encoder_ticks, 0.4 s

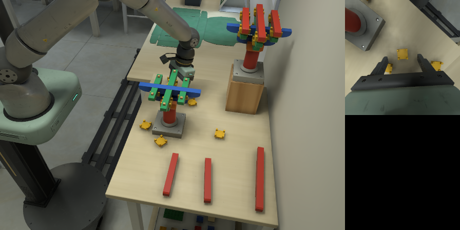R joints -25 49 10 88 -12 56 -3, 506 276 803, -15 -14 -98, -68 74 0, 82. Torso joints 485. Base. Camera 658 -592 1524, -14 70 -70, 98 20 1
1765,2610,2161,3045,1915,2682,2017,82,485,0,0,2048

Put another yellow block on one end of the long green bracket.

1764,2632,2157,3055,1911,2651,2020,44,485,0,0,2048
